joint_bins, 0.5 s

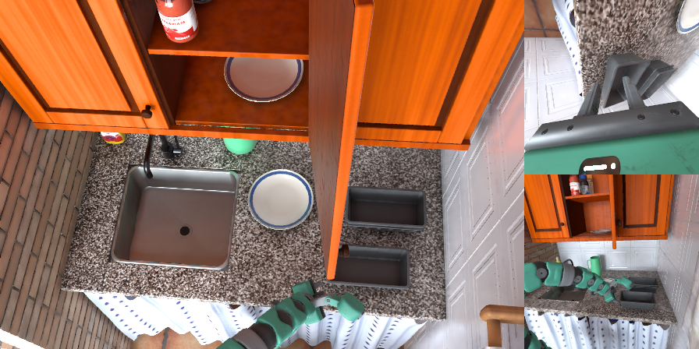R joints 30 -5 -6 33 19 9 27, 405 -218 138, 49 -33 -81, 85 41 34, 40. Torso joints 183. Camera -39 -207 1844, 43 10 -90, 10 -99 -7

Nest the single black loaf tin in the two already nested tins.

133 136 118 130 160 109 169 93 128
